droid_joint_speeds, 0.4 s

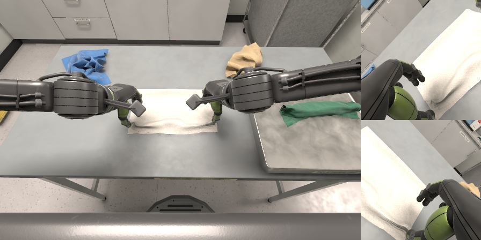R joints 96 41 -107 134 46 -75 91, 401 -95 893, 1 0 -100, 98 19 1, 55, tips 15 12 124, 24 82 125, 7 82 126, -10 40 66, -22 39 60. L joints 95 55 -107 139 45 -71 82, 384 145 893, 0 0 -100, -98 22 0, 55, tips 15 -12 124, 24 -82 126, 6 -82 125, -10 -40 66, -21 -39 60. Torso joints 375. Base. Head 0 58. Camera 91 0 1329, 53 0 -85, 0 -100 0

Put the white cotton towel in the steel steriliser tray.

[0.05, 0.04, 0.00, -0.37, 0.23, 0.63, -0.84, 0.43, 0.000, 0.000, 0.000, 0.000, 0.000, 0.000, 0.000, 0.000, 0.000, 0.000, 0.000, 0.000, 0.000, 0.000, 0.000, 0.03, 0.04, -0.02, -0.06, 0.13, 0.42, -0.62, 0.42, 0.000, 0.000, 0.000, 0.000, 0.000, 0.000, 0.000, 0.000, 0.000, 0.000, 0.000, 0.000, 0.000, 0.000, 0.000, -0.001, 0.000, 0.000, 0.000, 0.00, 0.00]
